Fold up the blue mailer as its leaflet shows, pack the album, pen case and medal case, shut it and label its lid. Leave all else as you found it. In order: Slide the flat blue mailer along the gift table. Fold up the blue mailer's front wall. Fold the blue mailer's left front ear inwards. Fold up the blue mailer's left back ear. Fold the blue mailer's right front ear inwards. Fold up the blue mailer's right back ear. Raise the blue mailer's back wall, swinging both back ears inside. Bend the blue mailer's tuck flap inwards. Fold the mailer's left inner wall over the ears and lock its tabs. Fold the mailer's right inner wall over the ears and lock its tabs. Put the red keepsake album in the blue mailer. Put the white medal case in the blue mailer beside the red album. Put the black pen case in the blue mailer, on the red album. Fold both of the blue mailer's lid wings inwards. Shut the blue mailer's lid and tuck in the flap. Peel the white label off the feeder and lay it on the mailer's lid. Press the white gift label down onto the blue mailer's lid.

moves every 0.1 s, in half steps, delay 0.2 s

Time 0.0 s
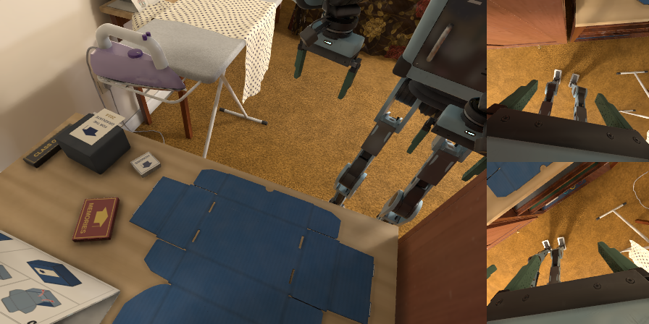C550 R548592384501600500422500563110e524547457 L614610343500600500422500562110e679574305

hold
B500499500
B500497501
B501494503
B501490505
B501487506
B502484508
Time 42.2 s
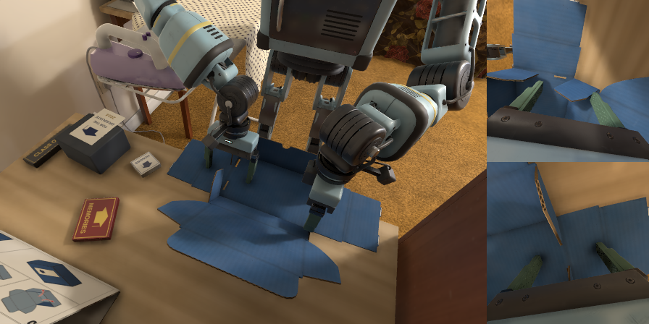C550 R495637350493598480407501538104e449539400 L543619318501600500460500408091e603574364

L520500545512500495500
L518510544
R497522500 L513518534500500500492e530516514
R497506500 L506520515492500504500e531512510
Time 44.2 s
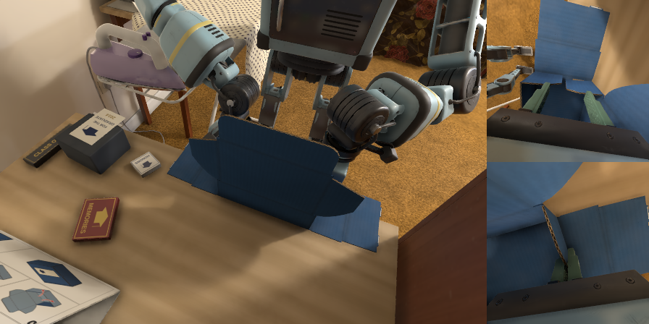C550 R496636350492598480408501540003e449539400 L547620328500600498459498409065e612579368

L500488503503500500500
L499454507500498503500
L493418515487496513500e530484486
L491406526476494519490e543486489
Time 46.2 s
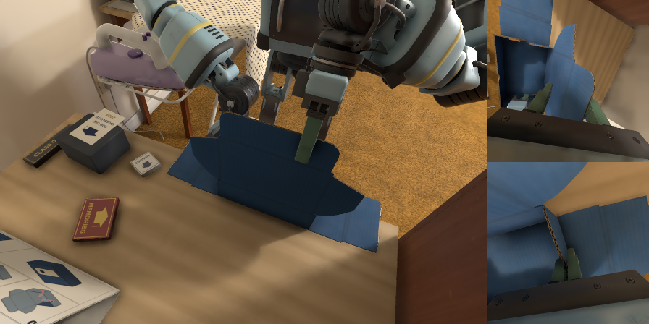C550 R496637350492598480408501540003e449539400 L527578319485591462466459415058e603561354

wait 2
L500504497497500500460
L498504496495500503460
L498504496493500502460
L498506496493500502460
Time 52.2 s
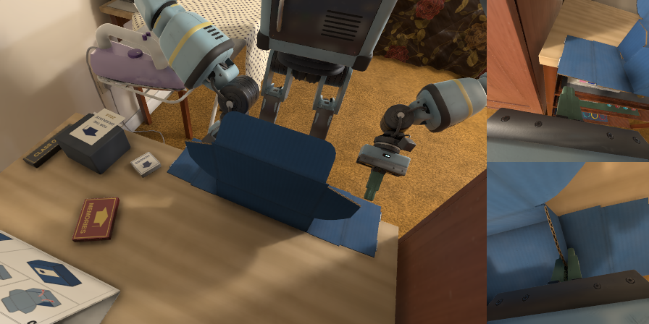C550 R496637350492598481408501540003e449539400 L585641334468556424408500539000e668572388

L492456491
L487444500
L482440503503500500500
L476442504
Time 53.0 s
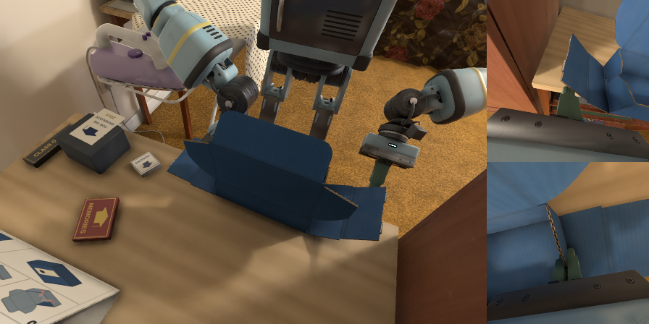C550 R496637350493598480409502541003e449539400 L578623329468558425408500539000e668567381

L455454507512500495510
L450462511517500496508
L447470511522502502522
L450484511525502510500
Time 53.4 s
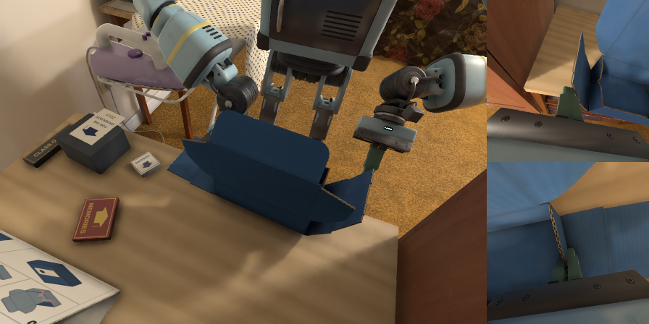C550 R496637350493598480409502541003e448539400 L570612331470564430408500539000e663567375

L455498507526502519528
L458512504528502523500e491498492
L460516501526502522529e492496494
R497518503502498501500 L474510500517502514500
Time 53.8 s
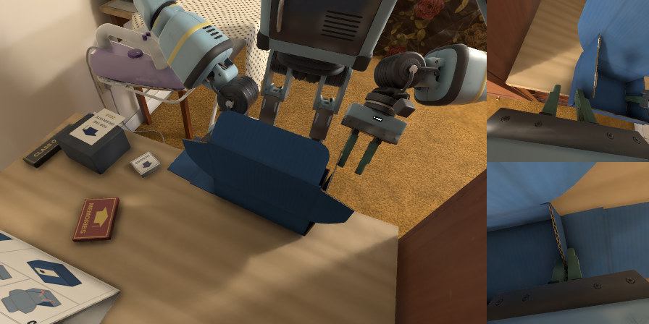C550 R495637350492598480409501541003e449539400 L560608334464574442409487540036e656568371

L487504500
hold
hold
hold
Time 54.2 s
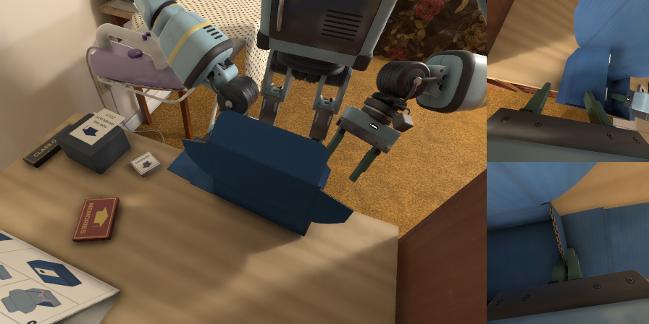C550 R495637350492598480409501541003e449539400 L555610334456576452412473538064e655567370

hold
L475510480502504510500
L457518462507508516508
L450522454509508518500
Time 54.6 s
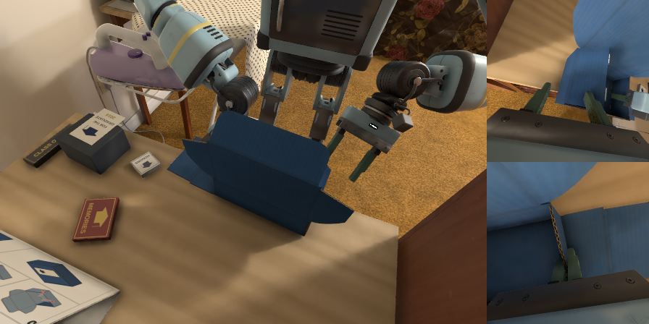C550 R495637350492598480409501541003e449539400 L554610334455576453412472539064e655567370

L450522456507506516507
L453526466504504511500
L458528473500502503497
L467530478495500491500
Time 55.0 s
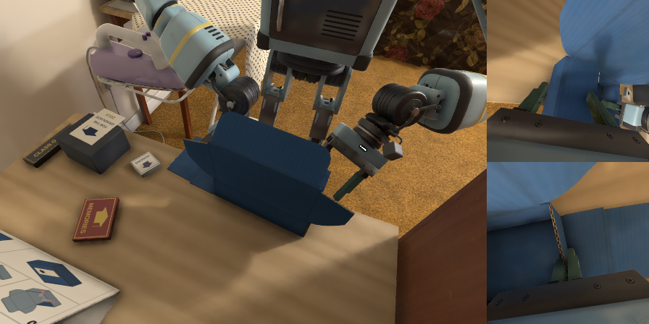C550 R495637350491598481409500541003e450539400 L544614325443572460419459541075e650568368

L478530479489498478484
L491530485484498469500e454506483
L498530493483500468489
L504532493484500466500
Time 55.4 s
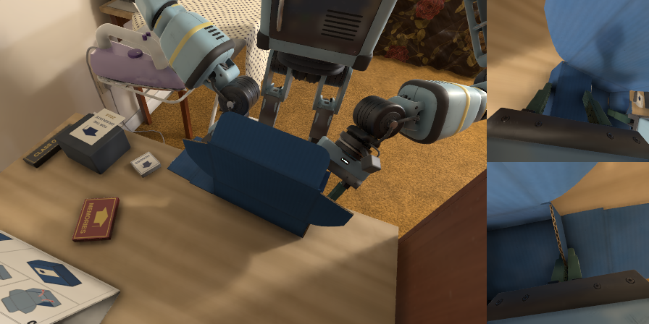C550 R495637350491598481409500541003e450539400 L538620320450575456415469543059e641572365

L504534495484502466490
L511538493484500469500
L512538495488500474490
L515526491494500485500
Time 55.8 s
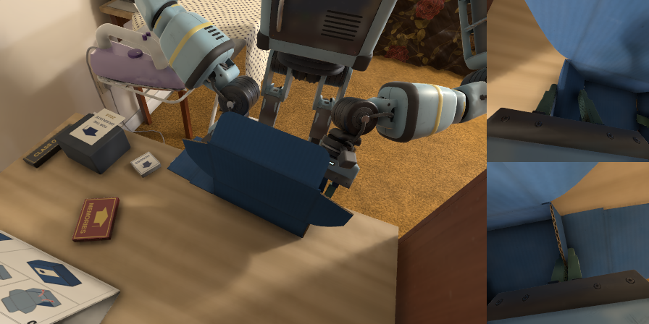C550 R495637350491598481409500541003e449539399 L539626319469578446411497546041e632573363

L511512493500500497490
L511502493505500507490
L509498495507498511490
L507498495505498507500
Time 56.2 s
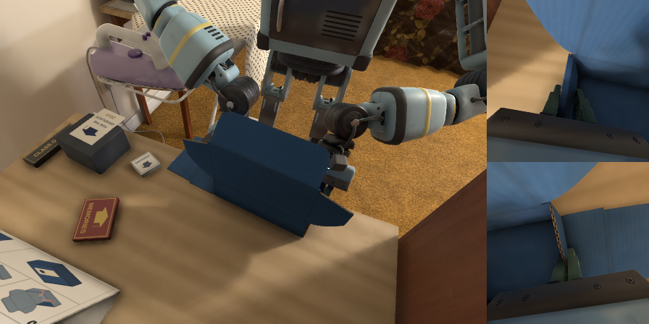C550 R495637350491598481409500541003e449539399 L541629319474579444411504546026e630574363

L504500495502498501494
hold
L504500495498500499490
L504500495498500499490
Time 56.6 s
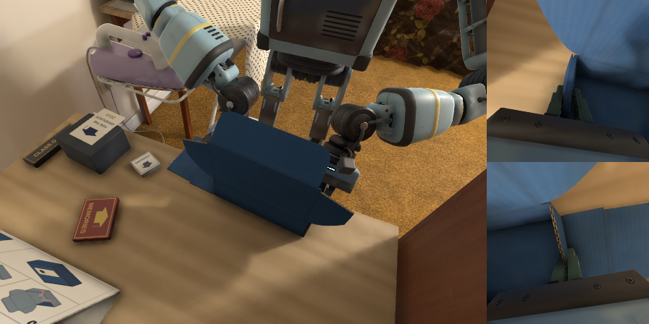C550 R495637350491598481409500541003e449539400 L542629318470579446411498546019e632573364

L501502498498500499492
L500502497498500499493
L498502499498500499494
L497502500500500500495
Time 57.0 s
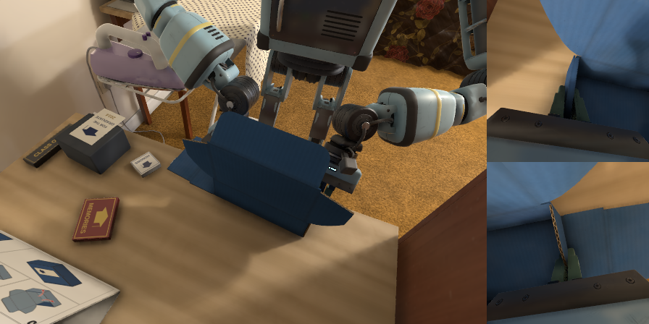C550 R495637350491598481409500541003e449539400 L542629318471579446411498546011e633573364

L497500500500500500495
L497504500500500500497
L497516500498502499500
L497532500500502497500e490504502
L498542499500500497504
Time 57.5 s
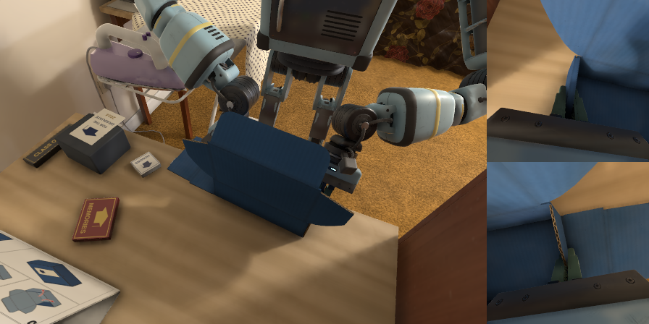C550 R495637350491598481409500541003e449539399 L543629318471579445411499545009e633573364

L499546502
L499538502
hold
hold
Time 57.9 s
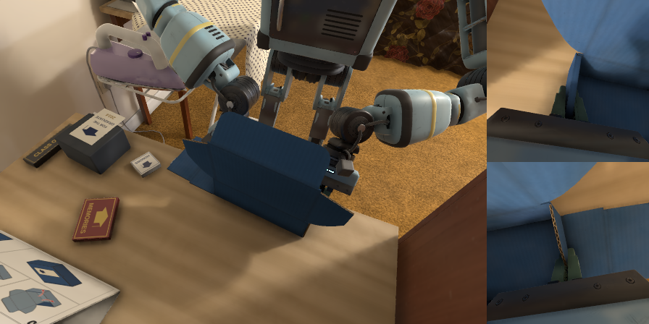C550 R495637350491598481409500541003e450539400 L543631318473579445411501545010e631573364

hold
hold
R497508503501504498523 L497524500499502502490
R496494502501510498500 L497516500500500500500
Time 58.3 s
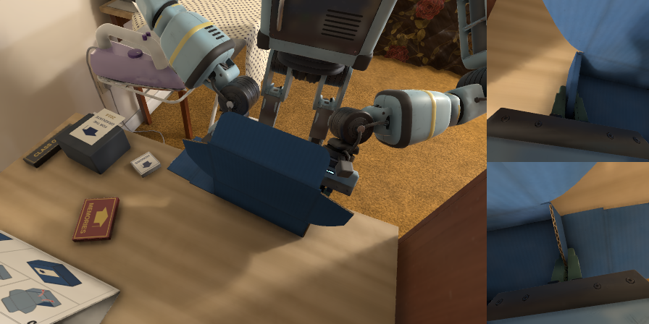C550 R495637350491598481409500541003e450539400 L543632318473579445411501545009e631573364

R499456502498508499500e486470501 L497506500
R501416498493502502500e480442502 L497498500
R502406507485500509500 L498496499
R503418518476498514474 L501494498
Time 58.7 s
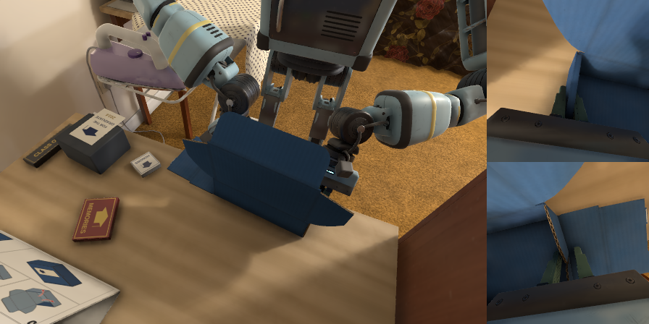C550 R495633350491598481411500546026e448537400 L543632318473580446411501545009e632574364

R502436525473498517500 L504486495
R500450531473496520500 L509472489500498500500
R494462536474492522500 L516468477500494500500
R491472542475490524500e504488495 L524474468500492500500
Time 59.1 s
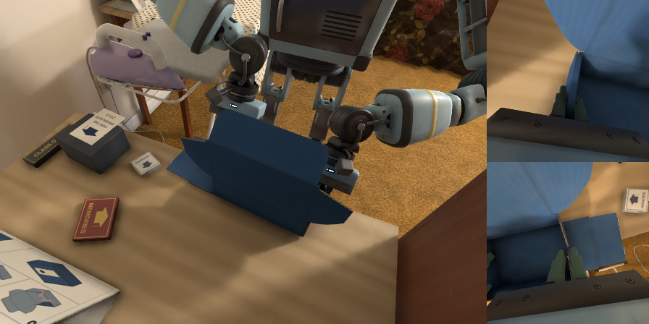C550 R495615353482592466411499545005e444526401 L542629317473579445411501545009e632573363

R490480541477490525500 L526478465502492501500
R487492541478490526500 L528480463503494500500
R479516538483492527500 L526476462500494500500
R472542534487492528500e512562502 L525480466500492500500e512480489
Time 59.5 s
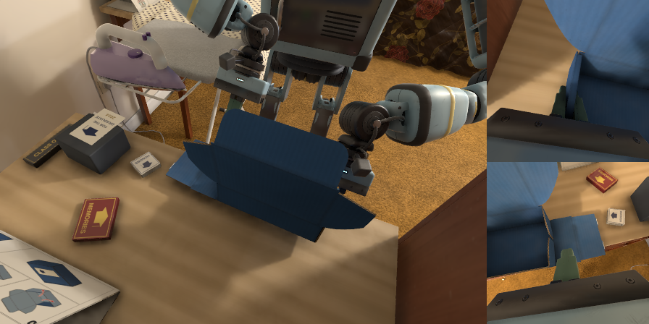C550 R494607361470580448408492539000e444524401 L547623311476579444409501541009e635570361

R467570525493494528500e504590514 L517490480
R463588516497498526500e499604530
R464588499499500517500e490598544
R467576486500500510500e485580550
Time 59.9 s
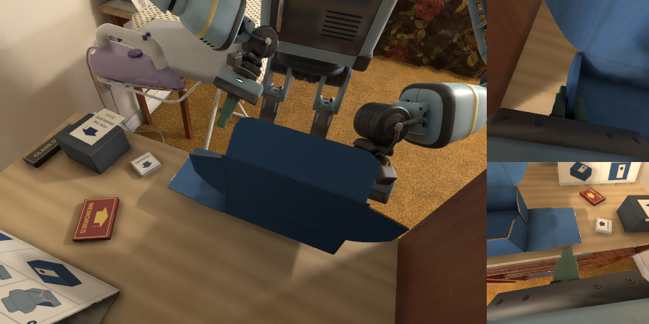C550 R488615368459567438409477535000e446535401 L552618304479579443407501537009e637566359

R480548489e489546532
Re495514512
R500502500
hold
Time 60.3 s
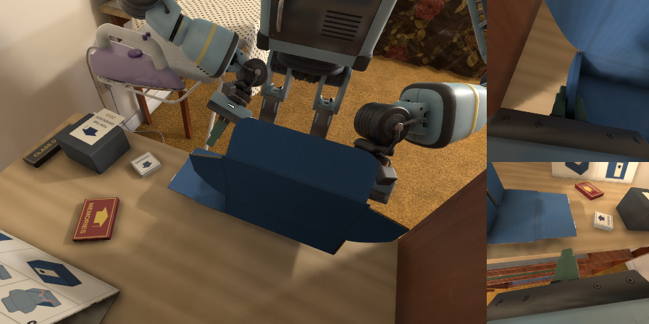C550 R482630367453562437412469536000e444552409 L552618304479579443407502537009e637566359

hold
hold
R502502501 L502502501
L502504501
hold
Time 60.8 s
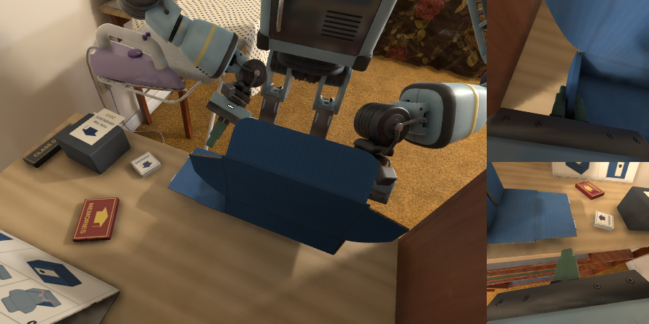C550 R482630367453562437412469535000e444552410 L552618304479579443407501537009e637566359

hold
hold
R488510480
R476516457
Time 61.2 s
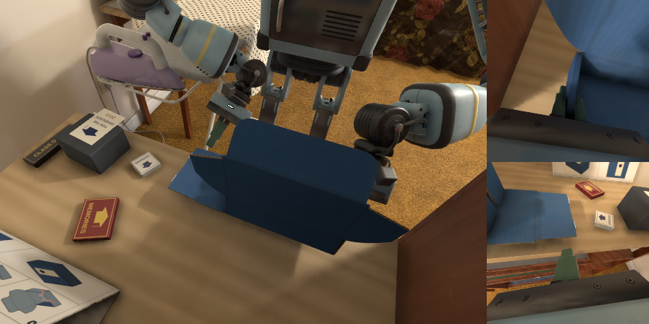C550 R482630367453562437412469535000e444552410 L552619304479579443407501537009e637566359

R475510451
R483498460e499484492 L500504500
R496482473500500497500 L502524501
R508470484498500493500 L500548503
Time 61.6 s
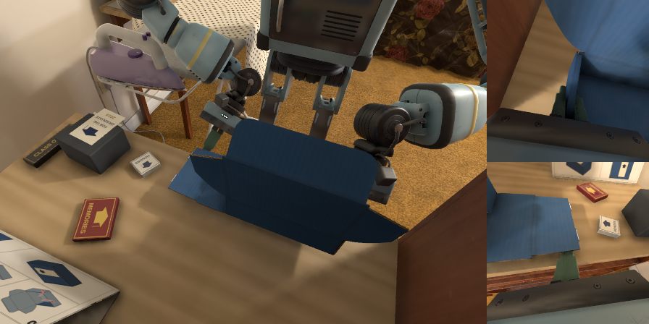C550 R478632359453562437412469536000e443551410 L552619304479579443407501537009e637566359

R517462488497500487500 L499556504
R524458486497500482500 L497552503500504497500
R530454486495500481500e487474500 L497544503496504492500
R531450484494500482500e493472496 L500532503493504489500
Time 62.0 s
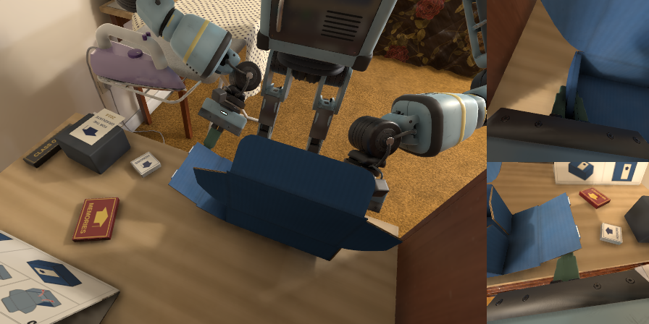C550 R480625356457565437410476536000e442547409 L552628304479580443406500535009e635569361

R537450481495500481500e495476496 L502518501
R541454479495500478510e497482495
R543462476496500476508e499488494
R544470472498500475522e499492494
